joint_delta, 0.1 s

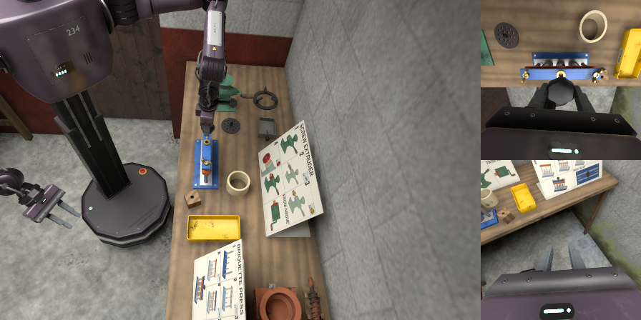R joints 15 91 -81 130 20 -21 -119, 354 -265 216, 66 26 -71, 38 -93 0, 31. L joints 95 66 -113 115 -73 -5 -2, 398 292 269, 0 -1 -100, 64 -77 0, 51. Torso joints 932. Base. Camera 906 -224 1162, -30 47 -83, 73 67 12

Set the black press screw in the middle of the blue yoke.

R500500500500501500499500 L486498495493514490493490 B500500500
